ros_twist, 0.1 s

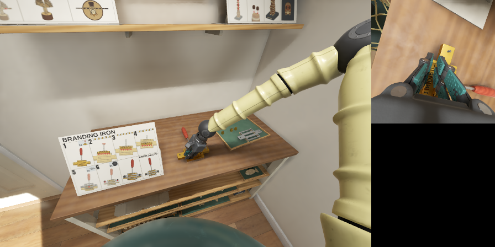R 579 19 52, 0 36 -93, 92 37 14, 12. Base. Camera 134 7 663, 77 6 -64, 7 -100 0

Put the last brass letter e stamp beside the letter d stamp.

twist: {linear: {x: 0.020, y: -0.001, z: -0.013}, angular: {x: -0.16, y: 0.36, z: 0.01}}
gripper: {position: 0.000}
cmd_vel: {linear: {x: 0.000, y: 0.000}, angular: {z: 0.00}}
